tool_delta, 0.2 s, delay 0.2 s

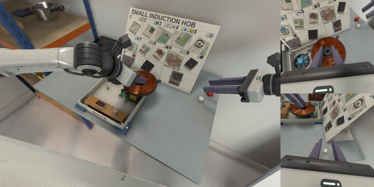R 286 387 339, -55 64 53, 69 1 72, 40. L 0 378 374, 48 74 47, 70 0 -71, 33. Base. Head 15 52. Camera 491, 0 79 61, 100 0 0

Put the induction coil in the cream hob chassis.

R500500500500500500500 L499475492523500474490 E501499
